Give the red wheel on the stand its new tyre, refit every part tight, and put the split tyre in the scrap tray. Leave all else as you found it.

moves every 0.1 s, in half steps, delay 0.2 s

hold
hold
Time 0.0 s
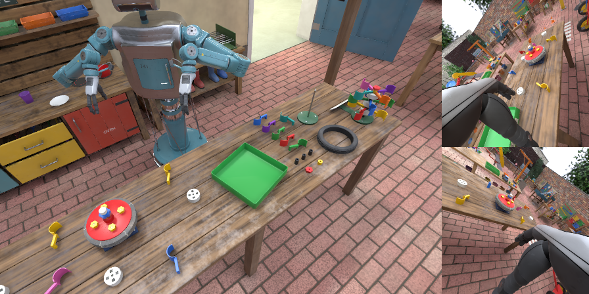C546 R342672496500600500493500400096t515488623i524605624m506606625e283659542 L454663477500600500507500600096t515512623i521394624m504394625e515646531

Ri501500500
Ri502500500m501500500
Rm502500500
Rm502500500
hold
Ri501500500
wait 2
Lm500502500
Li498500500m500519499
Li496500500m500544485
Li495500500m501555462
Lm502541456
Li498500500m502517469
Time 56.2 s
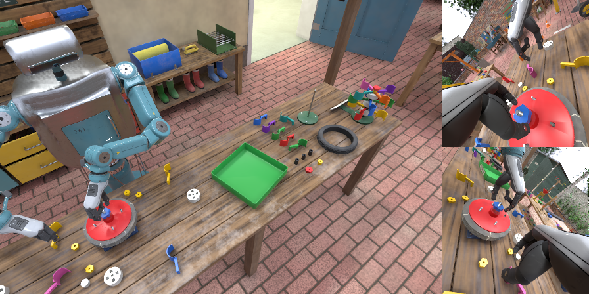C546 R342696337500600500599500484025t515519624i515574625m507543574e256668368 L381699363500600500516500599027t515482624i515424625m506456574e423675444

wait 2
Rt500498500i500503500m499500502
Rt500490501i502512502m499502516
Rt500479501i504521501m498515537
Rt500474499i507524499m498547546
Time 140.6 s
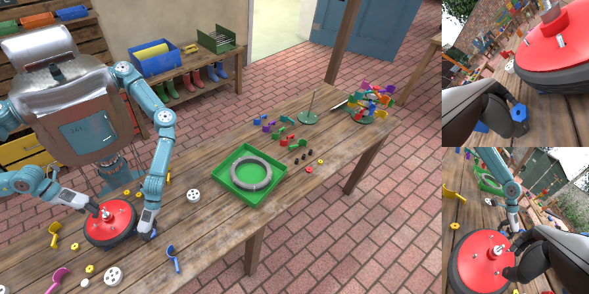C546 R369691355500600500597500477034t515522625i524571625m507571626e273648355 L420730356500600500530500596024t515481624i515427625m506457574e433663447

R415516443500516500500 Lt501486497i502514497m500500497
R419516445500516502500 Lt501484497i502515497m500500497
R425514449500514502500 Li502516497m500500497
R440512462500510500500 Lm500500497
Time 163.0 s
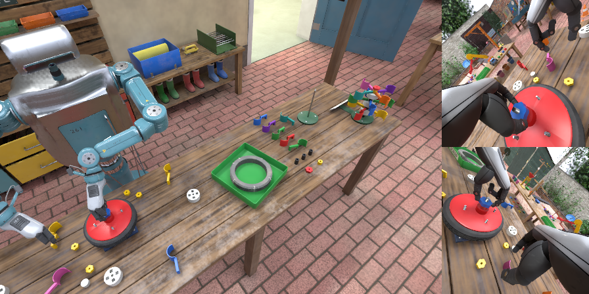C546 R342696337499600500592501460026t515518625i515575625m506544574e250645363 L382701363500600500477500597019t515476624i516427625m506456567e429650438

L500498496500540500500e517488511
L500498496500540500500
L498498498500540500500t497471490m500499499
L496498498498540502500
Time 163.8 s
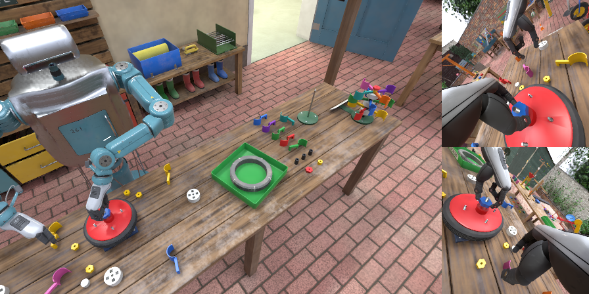C546 R342696337499600500592501460026t515518625i515575625m506544574e250645363 L382701363500600501529499596018t524474624i514427624m506455563e435648442

L498500498500542502500t490473490i505525493
L498500498498532500500t489473490e498496498
L496498500498518500500t487473490
hold
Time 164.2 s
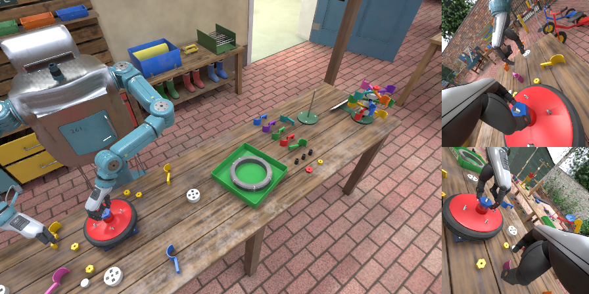C546 R342696337499600500592501460026t515518625i515575625m506544574e250645363 L382701363500600500552500586018t525474624i514427624m506455562e435648443

hold
L500500498500500500500
Lt489473490
L502500498
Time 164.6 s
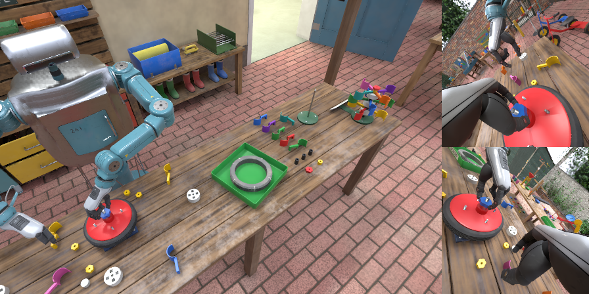C546 R342696337499600500592501460026t515518625i515575625m506544574e250645363 L381701363500600500553500585017t521473624i516428625m506455562e435647443

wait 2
L504500496t494485496i502514497
L506498494500504500500t499499500i500501500
L506498492t500501500i500499500
L504500494500504500500t499501500i500498500
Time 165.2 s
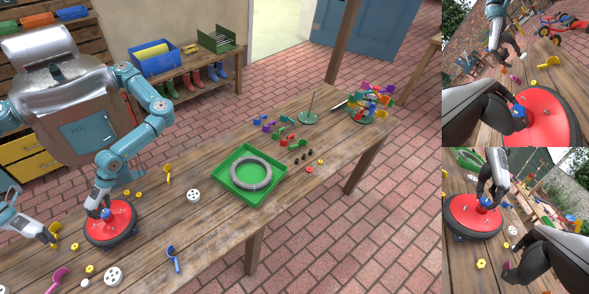C546 R342696337499600500592501460026t515518625i515575625m506544574e250645363 L381701364500600500553500585018t520474624i516428625m506455562e435647443

Lt497501500i500498500
L502500498t497501500i500497500
Lt496509499i500494500m500501504
Lt494510499m500501506
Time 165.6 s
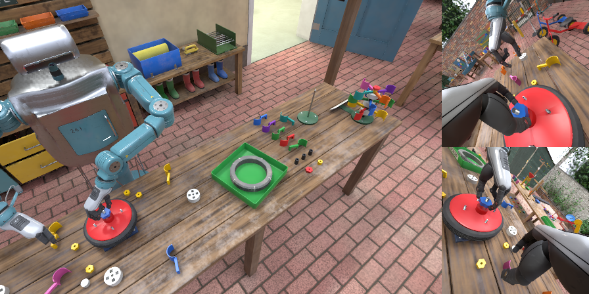C546 R342696337499600500592501460026t515518625i515575625m506544574e250645363 L382701363500600500555500584023t521478624i516425625m506455562e435648442

Lt494509500i499498501m500500506
Lt497503500i499500500m500500506
R506504498 Lt499500500i499501500m500501505
R517514491500504500500 Lt500498500m500501504
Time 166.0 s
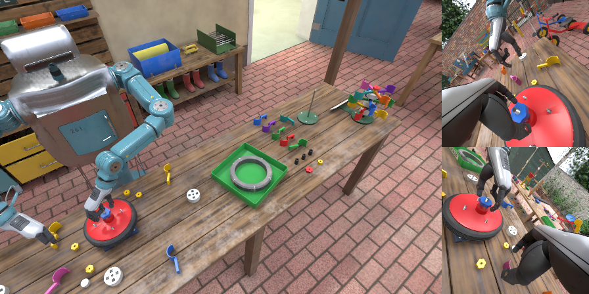C546 R342696337499600500592501460026t515518625i515575625m506544574e250645363 L382701363500600500555500584035t516487624i516420625m506455569e435648442

R533526484500508500500 L500500500
R549538477500510500500 Lm500500502
R562548472500512500500 L500490500m500500501
R568554470500514500500 L500474500
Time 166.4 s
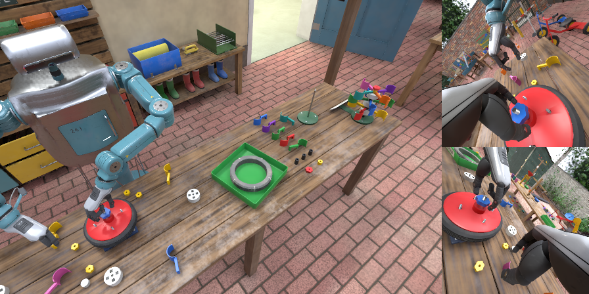C546 R347700334499600500590501457026t515518625i515575625m506544574e256648360 L382700363500600500555500584032t515486624i515421625m506456573e435648442

R568556468498514500500 L500456504498498498500
R568556468498514500500 L501442514498494496500
R562550472498512500500 L498452530498486494500t500496500i500504500
R547540477498510500500 L497486546499478490500t500494500i501506500m500500499
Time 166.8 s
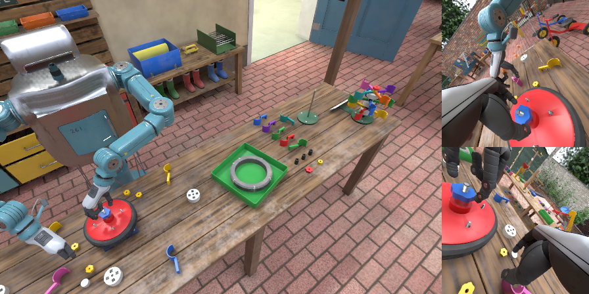C546 R361712328499600500585501448026t515518625i515575625m506544574e272655357 L382694363501600500554500584032t515486624i515421625m506457574e436643443

R531532484500508498500 L496520560499472486500t500499500i500501500m500500501
R516526493 L496536566497468484500t500496500i500505500m500500501
R506518496498502500500 L496540566497468484500t501486498i501514498m500500498
L496542564497468486500t500498500i500503500m500500499e500512502
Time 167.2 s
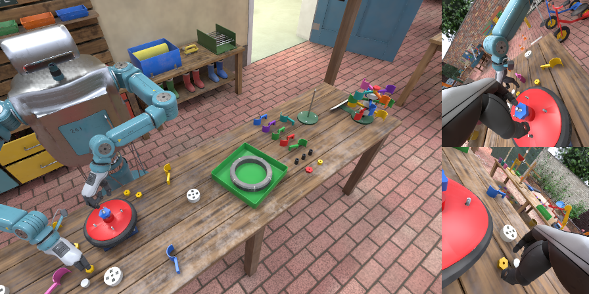C546 R370720323499600501582501442026t515518625i515575625m506544574e281660357 L382692374509600499539497592027t515482624i515424625m506457574e440641447

R500502500 L496542564497468486500t499504500i499495500m500500501
L496540564497468486500t499508501m500500501
L496540564497468484500
L496542564499470484500i500499500
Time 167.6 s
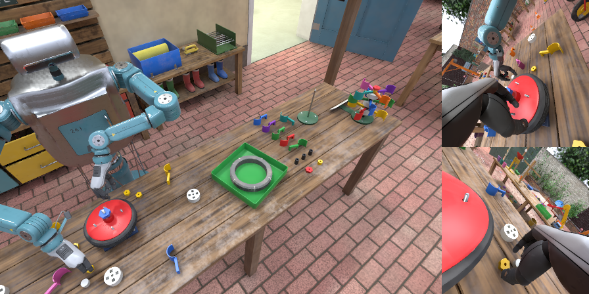C546 R370721323499600500581501442026t515518625i515575625m506544574e282660357 L381701387520598499516497599022t515479624i515427625m506457574e440645447

L496542562499470486500
L499544556497472486500
L497546544497478488500e471536486
L496548526498488494500e478530493
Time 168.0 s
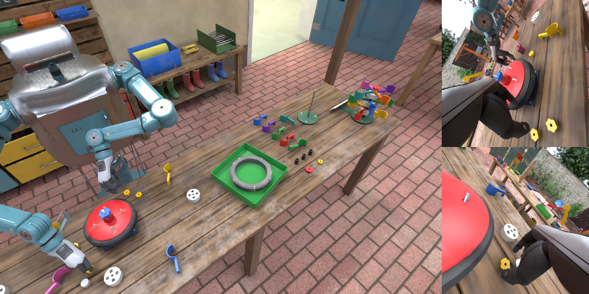C546 R370721323499600500582501442026t515518625i515575625m506544574e282660357 L381710401530595503494499600026t515482624i515425625m506457574e435653444

L499546510
L502536502502498498500
L502524500
hold
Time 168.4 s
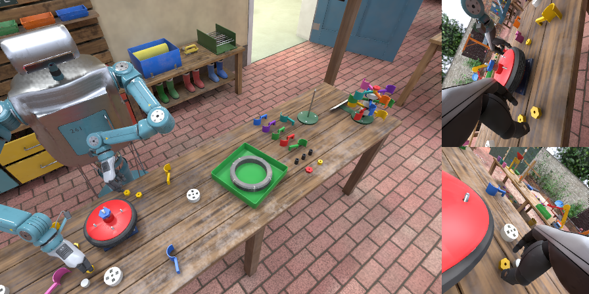C546 R370721323499600500582501442026t515518625i515575625m506544574e282660357 L381719406533594505486500599026t515482624i515425625m506457574e431659443

hold
hold
hold
hold
R500514496500498500500 L496512496500498500500
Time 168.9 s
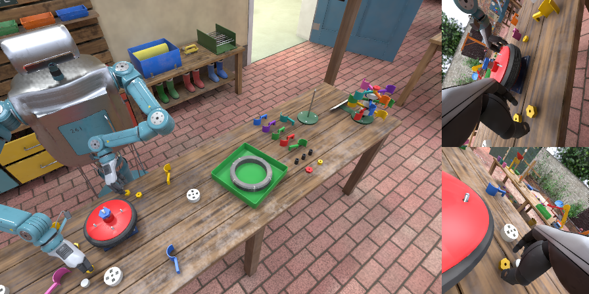C546 R370721323499600500582501442026t515518625i515575625m506544574e282660357 L381721406534594505485500599026t515482624i515425625m506457574e431659443

R498526494500496500500t500503500i500497500e506502500 L494526494500496500500t500497500i500502500
R498534496t500505500 L494534496
R500532498t501510499i501492499m500500498 L498532498t501492499i501507499m500500498
R500528500t500503500i500498500m500499500 L500526500t500499500i500501500m500500501
